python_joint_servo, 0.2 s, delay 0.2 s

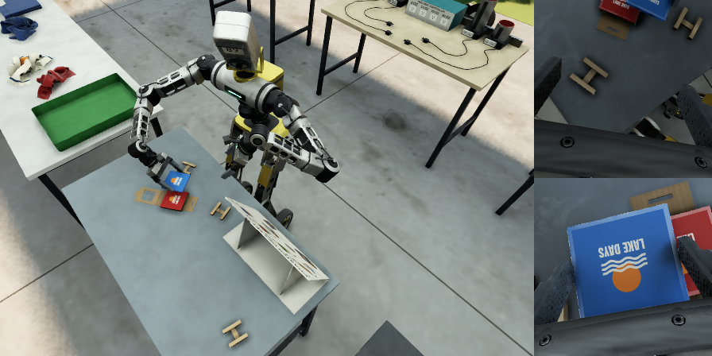R joints 73 32 -86 76 -65 72 -79, 466 -64 81, -25 56 -79, 91 41 0, 99. L joints 45 65 -20 136 -87 83 7, 362 177 275, 35 -51 -78, -81 -58 2, 110. Torso joints 413. Base. Camera 902 823 1256, -47 -39 -79, -63 78 0
right.servo_j([1.271, 0.565, -1.493, 1.327, -1.139, 1.248, -1.382])
right.gripper.move(0.099)
left.servo_j([0.781, 1.140, -0.354, 2.372, -1.513, 1.447, 0.120])
left.gripper.move(0.110)
torso.move(0.413)
base.move(0.000, 0.000, 0.000)

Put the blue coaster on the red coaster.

right.servo_j([1.299, 0.312, -1.469, 0.919, -1.111, 1.367, -1.552])
right.gripper.move(0.088)
left.servo_j([1.000, 0.856, -0.614, 2.366, -1.697, 1.607, 0.322])
